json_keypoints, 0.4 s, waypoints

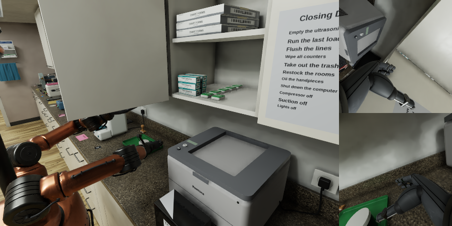R 698 113 134, 42 85 -33, 90 -45 0, 81, tips 12 -11 103, 18 89 104, 3 90 106, -11 90 102. L 458 -77 538, 35 -28 89, -67 59 45, 81, tips 13 10 103, 17 -89 104, 4 -90 105, -10 -90 102. Camera 92 -804 717, 60 73 -33, 76 -65 -4
{"right": {"points": [647.1, 11.7, 172.7, 652.7, 135.6, 133.4, 742.7, 90.8, 133.8], "thumb": [12.2, -10.6, 103.1], "index": [17.6, 89.1, 104.2], "middle": [3.0, 89.7, 105.6], "ring": [-11.0, 90.3, 102.5]}, "left": {"points": [415.5, -44.1, 430.7, 424.0, -47.8, 560.5, 491.6, -107.1, 515.3], "thumb": [12.7, 10.3, 103.3], "index": [17.5, -89.3, 104.0], "middle": [3.5, -89.5, 105.3], "ring": [-10.3, -90.4, 102.5]}}

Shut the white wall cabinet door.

{"right": {"thumb": [12.3, -10.9, 103.7], "index": [17.5, 90.1, 104.5], "middle": [3.1, 90.2, 105.5]}, "left": {"points": [414.2, -79.1, 432.3, 426.9, -83.3, 561.7, 489.7, -146.1, 514.4], "thumb": [12.7, 10.3, 103.5], "index": [17.4, -89.6, 104.7], "middle": [3.6, -89.5, 105.6], "ring": [-10.2, -89.8, 102.4]}}
